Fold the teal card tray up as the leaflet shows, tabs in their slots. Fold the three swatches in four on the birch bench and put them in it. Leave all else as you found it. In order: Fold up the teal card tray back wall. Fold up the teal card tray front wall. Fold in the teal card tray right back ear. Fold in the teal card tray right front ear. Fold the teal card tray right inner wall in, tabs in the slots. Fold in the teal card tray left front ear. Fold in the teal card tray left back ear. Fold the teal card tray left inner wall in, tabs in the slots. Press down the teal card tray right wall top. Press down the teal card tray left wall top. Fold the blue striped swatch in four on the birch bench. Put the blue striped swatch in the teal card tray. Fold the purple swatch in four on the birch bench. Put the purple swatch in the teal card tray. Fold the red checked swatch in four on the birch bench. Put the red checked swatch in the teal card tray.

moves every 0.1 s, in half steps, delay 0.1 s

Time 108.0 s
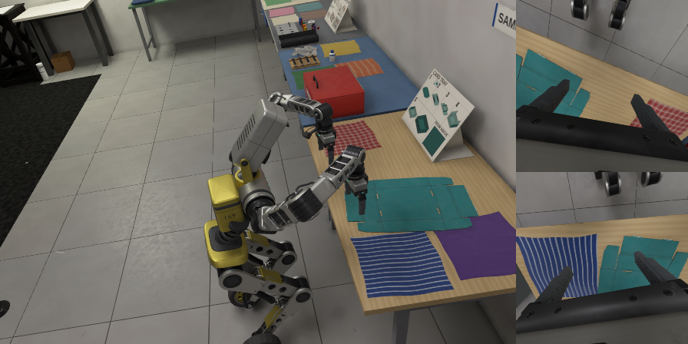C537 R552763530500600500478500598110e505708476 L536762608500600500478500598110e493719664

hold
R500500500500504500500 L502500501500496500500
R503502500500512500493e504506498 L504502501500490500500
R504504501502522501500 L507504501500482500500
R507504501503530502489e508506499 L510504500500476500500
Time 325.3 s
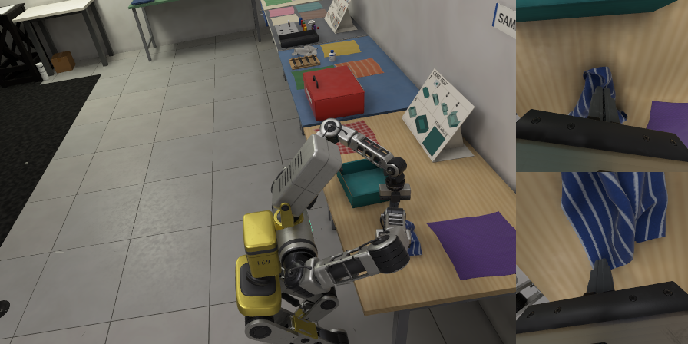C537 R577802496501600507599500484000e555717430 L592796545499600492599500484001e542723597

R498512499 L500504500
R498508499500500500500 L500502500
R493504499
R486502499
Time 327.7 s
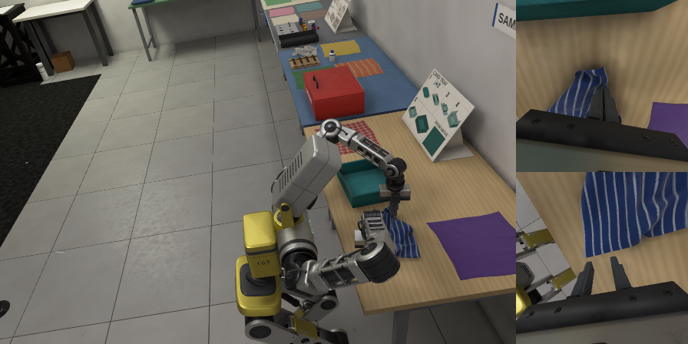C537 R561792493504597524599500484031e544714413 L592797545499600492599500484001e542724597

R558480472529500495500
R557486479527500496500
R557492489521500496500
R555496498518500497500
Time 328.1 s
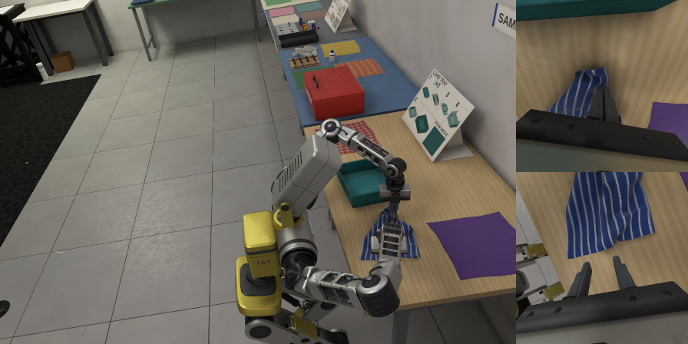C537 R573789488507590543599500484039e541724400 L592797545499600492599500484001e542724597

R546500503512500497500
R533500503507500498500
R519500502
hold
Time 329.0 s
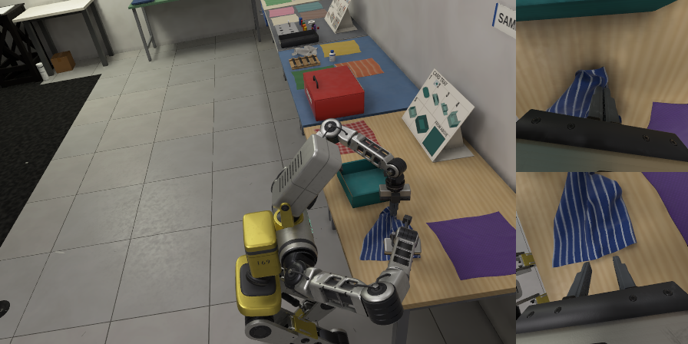C537 R581790490508588546599500484039e545726403 L592797545499600492599500484001e542724597

R506532531469500506500e540464585
R507534533467502507500
R505532532468502505500
R506528525473502504500
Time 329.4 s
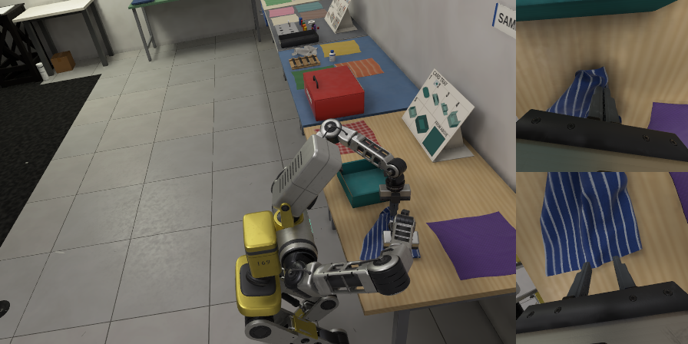C537 R583797497504597525599500483039e554720423 L592797545499600492599500484001e542724597

R503520518482502503500
R501518511492500501500
R500518503
R500516500
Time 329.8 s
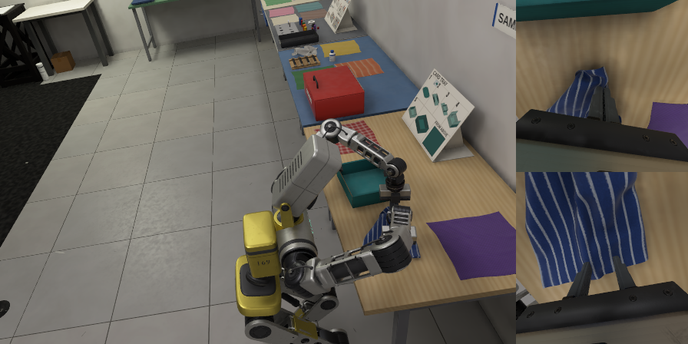C537 R583802500502599514598500482039e557720431 L592797545499600492599500484001e542724597

R500510500
R500506500
hold
R500502500500500500496
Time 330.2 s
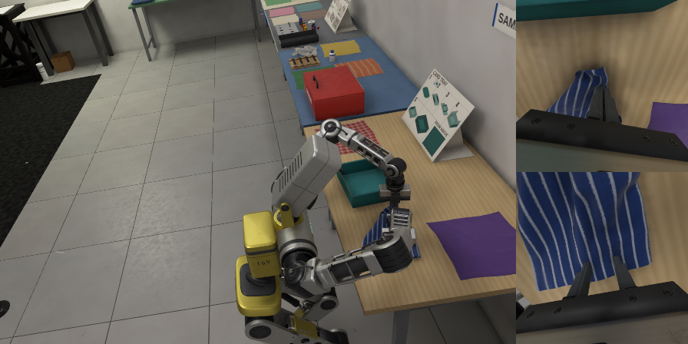C537 R583804500503599514598500483039e557721431 L592797545499600492599500484001e542724597

hold
hold
hold
R500502500500500500495
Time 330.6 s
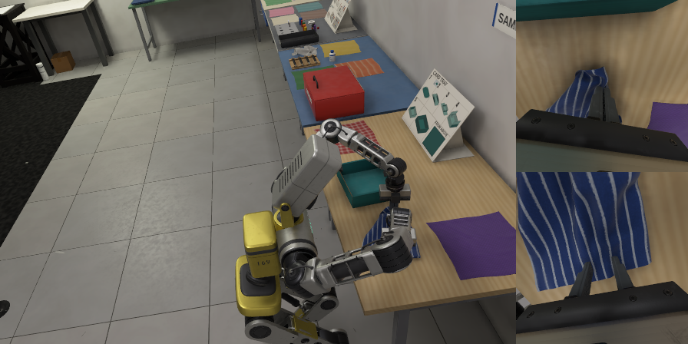C537 R583804500503599514598500482035e557721431 L592797545499600492599500484001e542724597

hold
hold
hold
R500502500500500500495
hold
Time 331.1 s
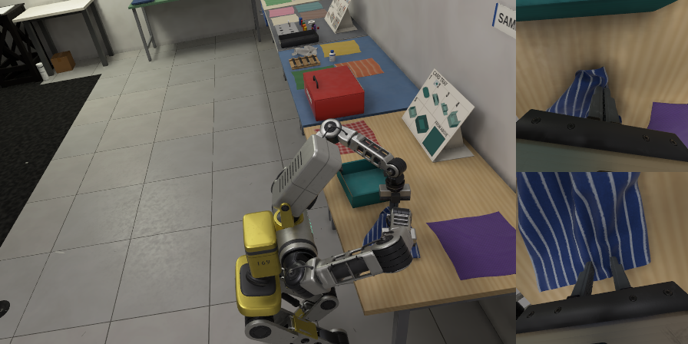C537 R583804500503599514598500482025e557720431 L592797545499600492599500484001e542724597

hold
hold
R500502500500500500494
hold
R500502500500500500496
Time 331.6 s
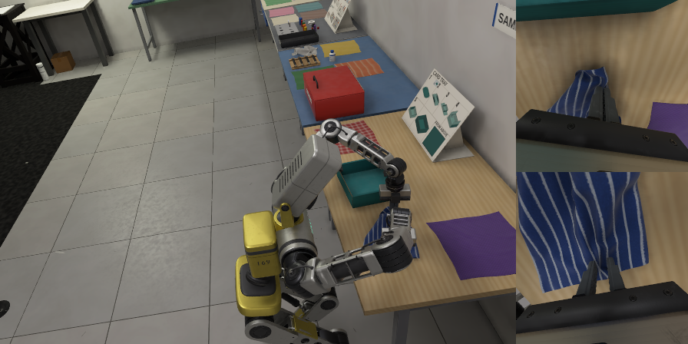C537 R583804500503599514598500482019e557720431 L592797545499600492599500484001e542724597

hold
hold
hold
R500502500500500500495
hold
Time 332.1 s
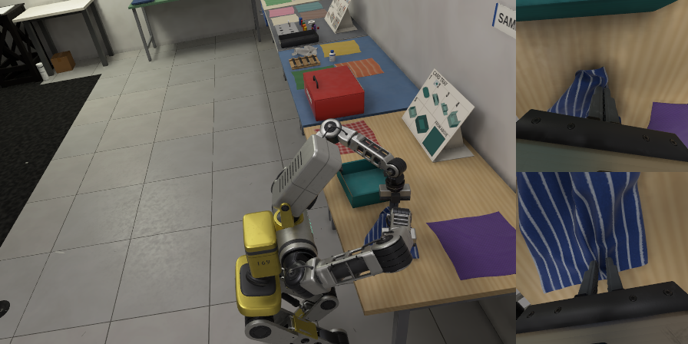C537 R583804500503599513598500482010e557720431 L592797545499600492599500484001e542724597

R500502500500500500495
R500502500502500501495
hold
R498502499500500500500
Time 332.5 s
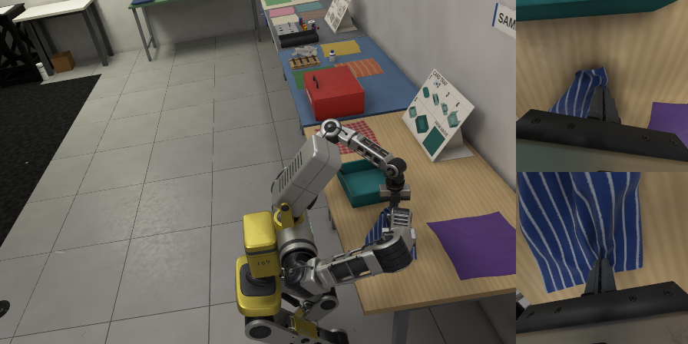C537 R583804500502599514598500482002e557721431 L592797545499600492599500484001e542724597

hold
R500502500
hold
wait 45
R501478496500502500500 L500506500500504500500
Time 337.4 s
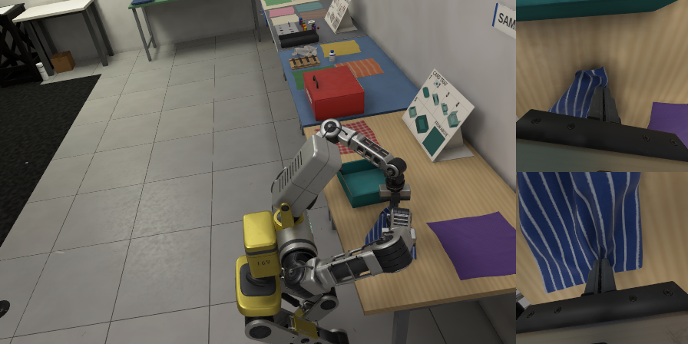C537 R583804500503599514598500482002e557720431 L592797545499600492599500484001e542724597

R503454492 L501506498500506500500
R506446492 L500486497
R506452489500498500500 L501466496500498500500
R507456488500496500500e486484486 L502456491500496500500
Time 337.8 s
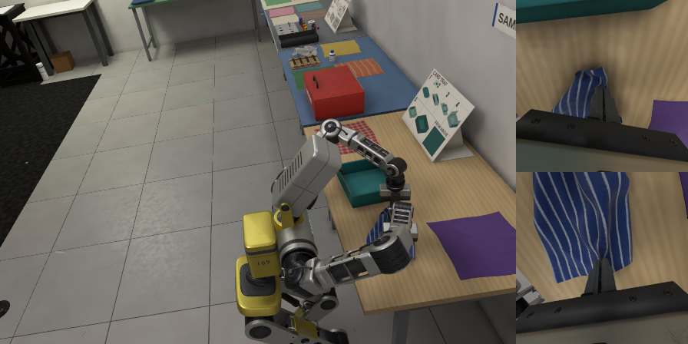C537 R584793498503599514598500482002e554718428 L592794544499600492598500482001e542723597

R506458487 L502456488500496500500
R508458483500496500500 L503458487502496501500
R508458481 L504458485503496500500
R509458479500496500500 L504458482
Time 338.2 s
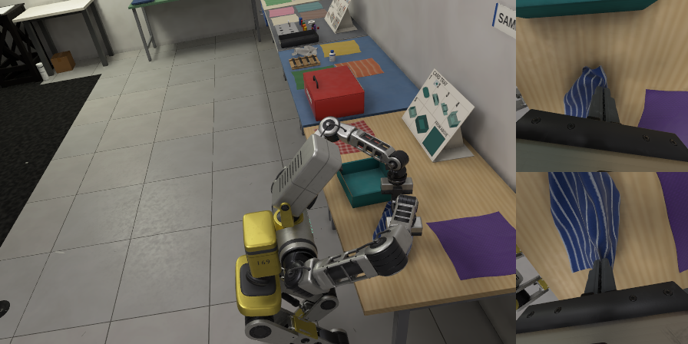C537 R586784494502599514599500485002e551715424 L593784542499600493599500485001e541719594

R509458482 L502458484501496498500
R514460483498496499500 L506458487
R514458483500496497500 L508458486501496498500
R518458484500496497500 L511460486501496496500
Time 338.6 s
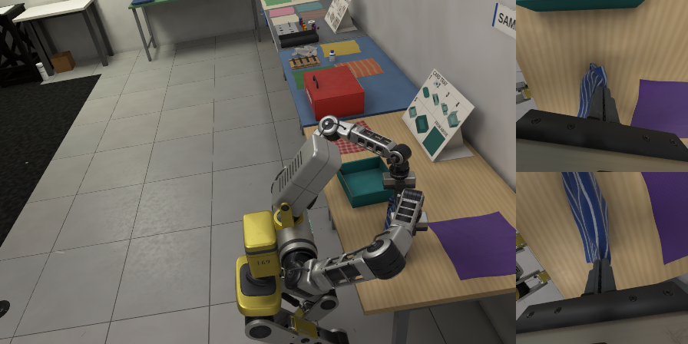C537 R589775491503599514599499488002e549714422 L594775538500600494599499487001e541716590

R521460483499496494500 L512460484502496494500
R521462483499496494500 L514462486502494494500
R522464482499494494500e490490500 L514464486499492494500
R528466481498492493500 L515466481498492493500
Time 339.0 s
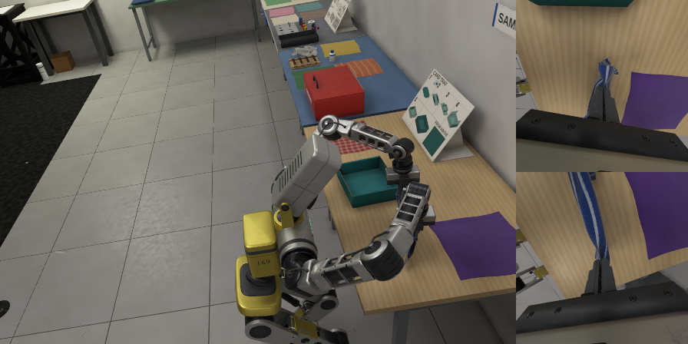C537 R593766487506599514599495491002e547712421 L597766535505600494600495492001e541713586

R531468481498490493500 L515468481499492492500
R527476483501492493500 L512476484501492493500
R520484485499494494500 L509484489501492496500
R512490492 L505490494
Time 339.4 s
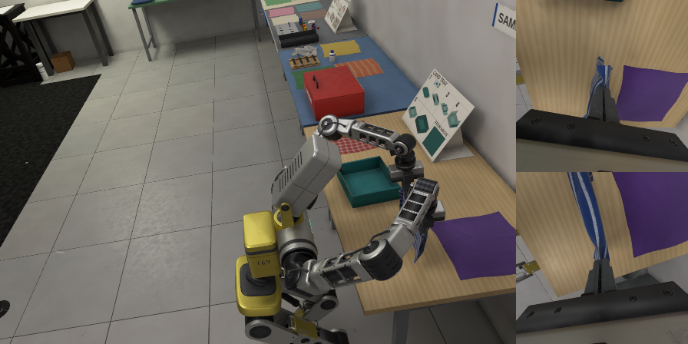C537 R599761483510599514599490497002e547712420 L600761532510599495599490498001e541710582

hold
hold
hold
hold
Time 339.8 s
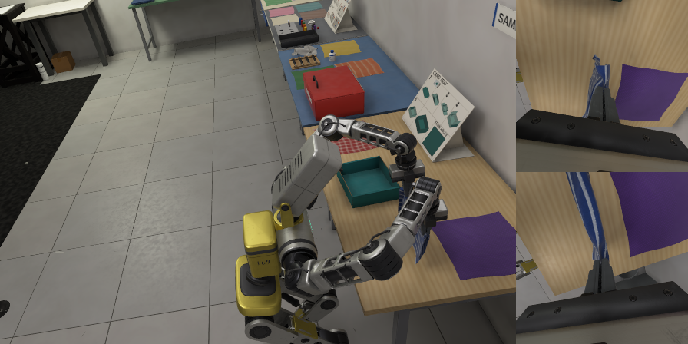C537 R599760483511599513599490498002e547712420 L600760531510599495599490498001e541710582

hold
hold
hold
hold
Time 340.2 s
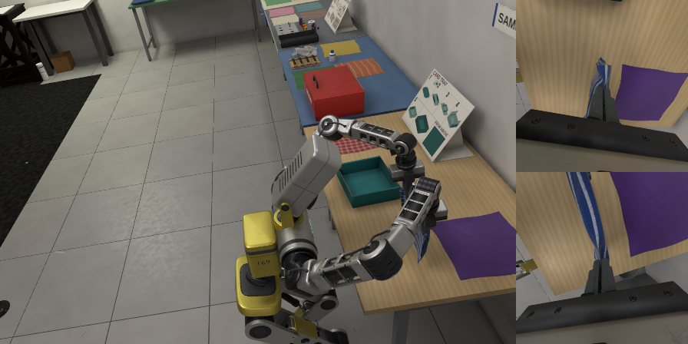C537 R599760483511599513599490498002e547712421 L600760531510599495599490498001e541710582

hold
hold
hold
hold
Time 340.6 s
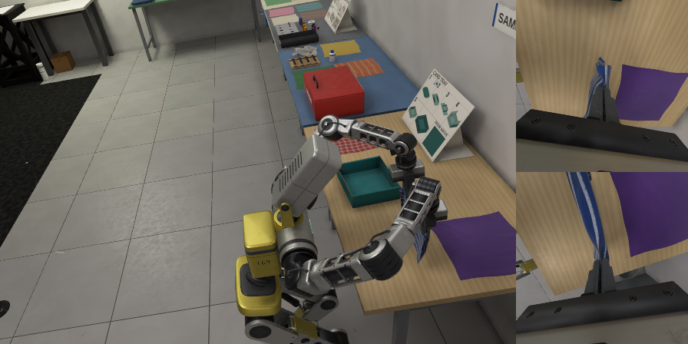C537 R599760483511599513599490498002e547712421 L600760531510599495599490498001e541710582

hold
hold
hold
hold
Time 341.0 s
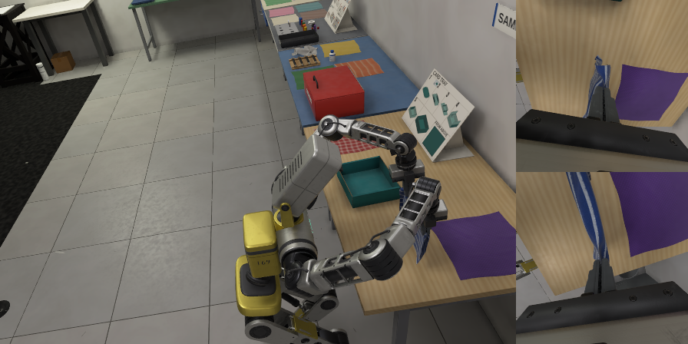C537 R599760483511599513599490498002e547712421 L600760531510599495599490498001e541710582

R510512503 L512504504
R523522506 L524506509
R533522506 L533512511
R533516506 L535514507
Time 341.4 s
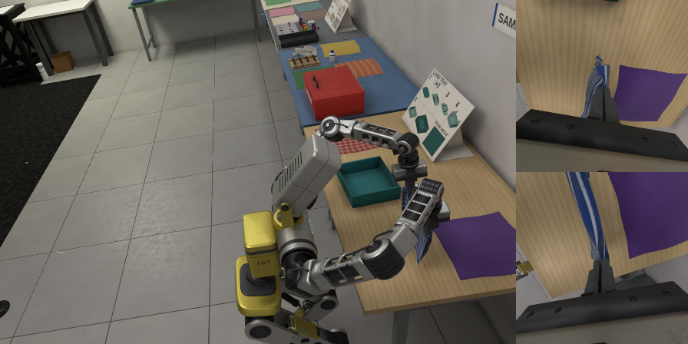C537 R604764484510599513599490498002e550714423 L604762533510599495599490498001e543712581

R525516504500500497500 L525518504500500497500
R512522502501500496500 L512522502499500494500
R491530498501500493500 L490528500501500493500
R472536493501500493500 L473536496501500493500e481490523
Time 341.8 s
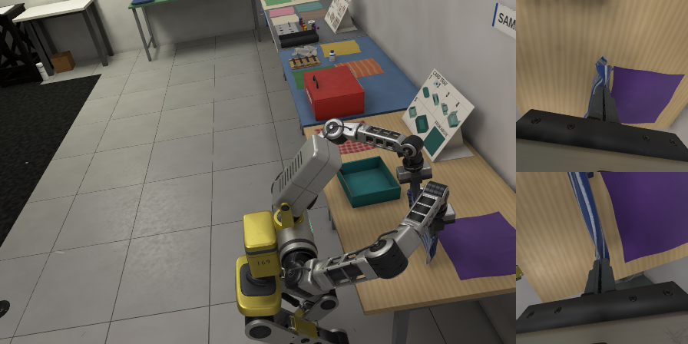C537 R606769484513598514599487498002e551716422 L607767533513599495599487498001e544714582

R455540492500500490500 L455542492499500492500
R443544491500500490500e470492461 L445544489497498490500
R439546490500500490500e470492464 L439544490499498489500
R438546489500500490500e473496466 L438546489500500490500
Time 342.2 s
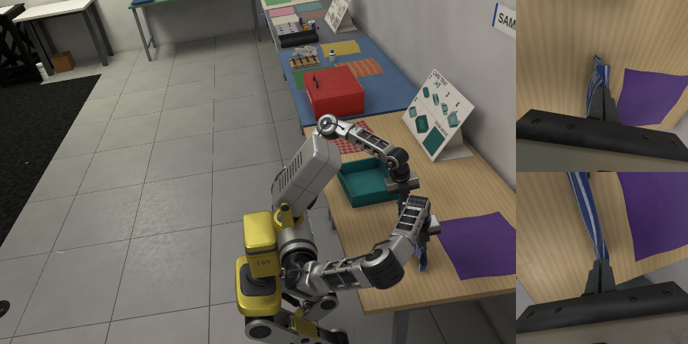C537 R595778482521597514598479498002e545715414 L596777531521598494598479499001e538711588

R438548489499500492500e475498470 L438548489501500493500
R439548487499500494500e479498475 L438550489499500494500
R440546488499500494500 L439548490501500493500
R442544490501500493500 L442548490501500493500
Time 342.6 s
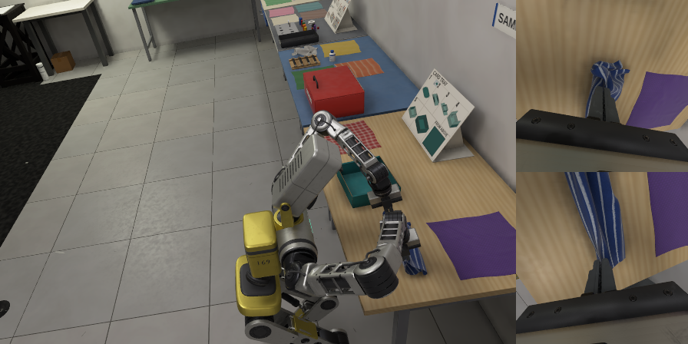C537 R581789479527595514596473498002e541714408 L582787529527596495596473498001e534708589

R442544490499500494500e496516479 L445548489499500494500
R447540489498500496500e501522480 L447546489498502496500e486474469
R456534491500500497500 L452538490500502497500e461440423
R462528493 L459530493500500497500e445428392
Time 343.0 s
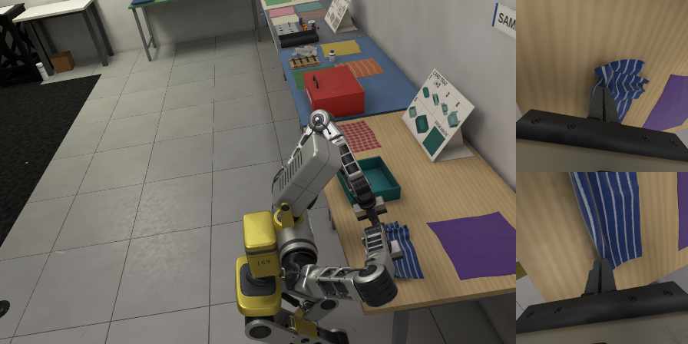C537 R570798477530594513595470498002e540718405 L570797526530595494595470497001e529700580

R471520495 L474522497e455450408
R481514498e505514494 L483514499500498500500e475476442
R491508498 L491506498e488490473
L498502499e496498492
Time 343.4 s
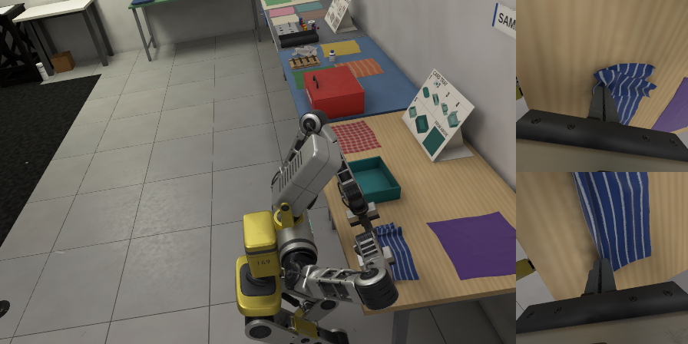C537 R565801476530594514595470498002e541719404 L566801526531595494595469498001e523693566

hold
hold
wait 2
R497500500 L496502499
R493502499500500497526 L493502499500500500527e493494489
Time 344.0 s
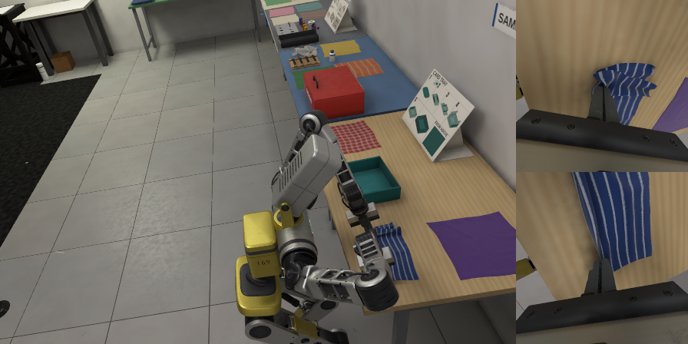C537 R565801476530594513595470498002e541719403 L566801526531595494595469498001e522693566

R493502499 L493500499e492494488
R494500498500500500519 L494498498500500500531
R492492497499500507500 L494492498501500506500
R491480498500500513500 L491480498501500511500
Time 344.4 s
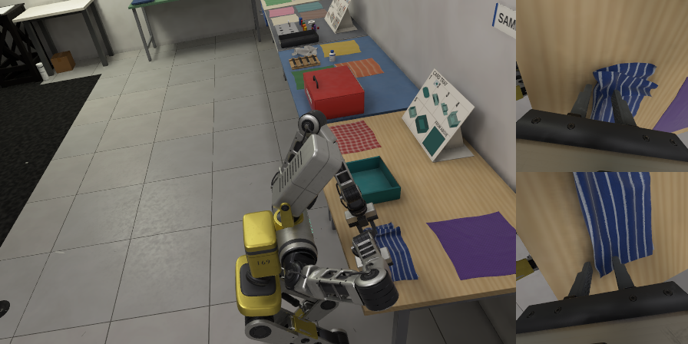C537 R564801476530594513595470498036e540719403 L565801525530595495595470498036e522692566

R497470500500500516500 L496466499500500516500
R503462500500500516500 L502460501499502517500
R505462497501500511500 L508468509500508513500
R506464492 L514476514501514506492
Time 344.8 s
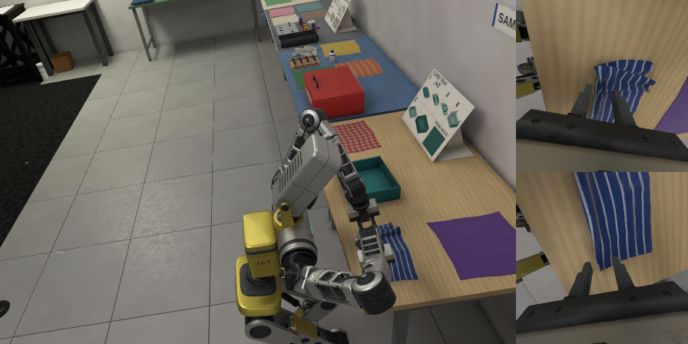C537 R564794476520597513598480498036e537719400 L564793525519598494598480497036e524696579

R511458483 L521476519501522506500e513528554
R517450475 L527472524501528506494e522542566
R521450473 L533476526501530506500e526550564
R524456470 L535482523501530506494e527548550
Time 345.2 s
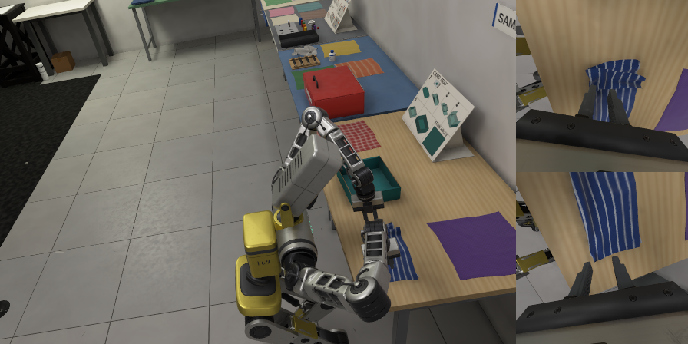C537 R566784471519597514598481498036e532720396 L569788530514599491597485479022e528704592

R525464466495498503500 L537490521502530504500e525538530
R527470463491498505500 L538496517503530502493e521528512
R532474459489498507500 L539500516504530501500
R536476455488498508500 L540500514506530499500
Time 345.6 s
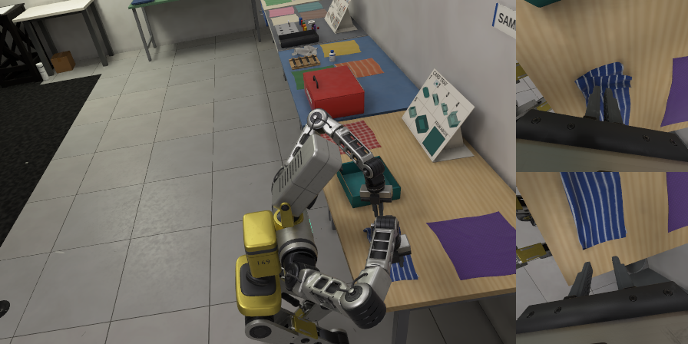C537 R572776464516598510599484500036e530721394 L577786535509599490590488457008e533712596

R540480453488498508500e505494507 L534500512506524499500
R540486453489498507500 L525500507504516501500
R534490461491498505500 L513500503503508500500
R525496469493500505500 L504500501500504500503
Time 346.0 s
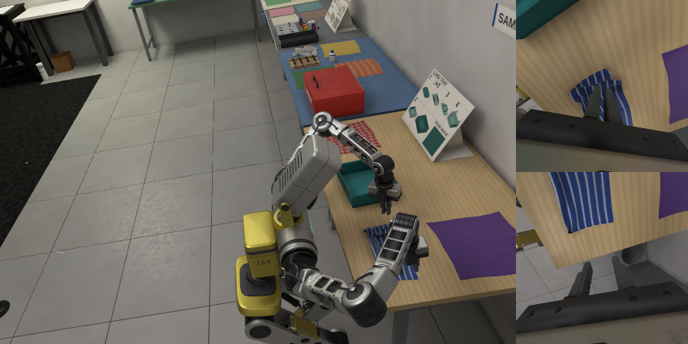C537 R581772454510599503599490502036e532721395 L584786537507599493582490443008e536714595

R512498484496500502500 L499500502500500500503
R504500495 L500500500500500500496
hold
hold
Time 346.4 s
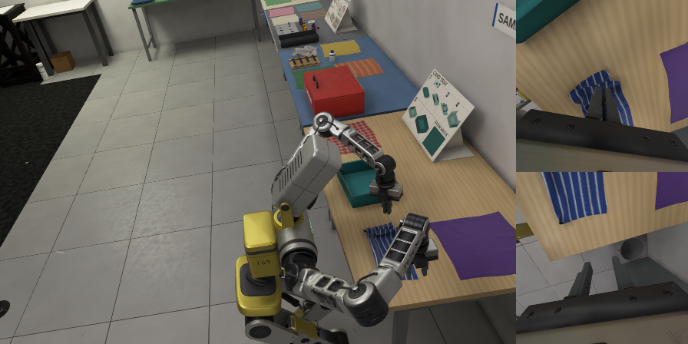C537 R583772451509600500600491503036e532721395 L584786537507599493581490442004e536714595

hold
hold
L498506499500506500500
L498510496503514500500
L497516495504524501500
